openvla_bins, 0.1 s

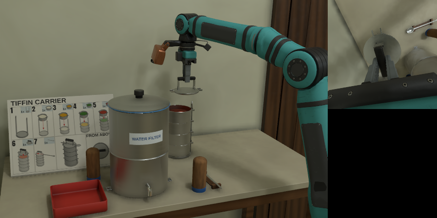R 93 -126 1603, -1 96 29, 24 28 -93, 17. Base. Camera 679, 2 -96 -29

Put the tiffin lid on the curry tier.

126 132 129 128 128 128 0 128 128 128
